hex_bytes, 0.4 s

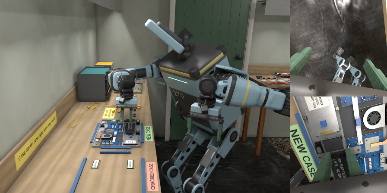R -90 506 1276, 0 100 1, -100 0 -2, 29. L 246 439 964, 0 100 0, -86 0 51, 110. Base. Camera 591, 0 28 96, 100 -1 0

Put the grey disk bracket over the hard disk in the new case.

B997058BB800800800C50800800800800800800000800800800
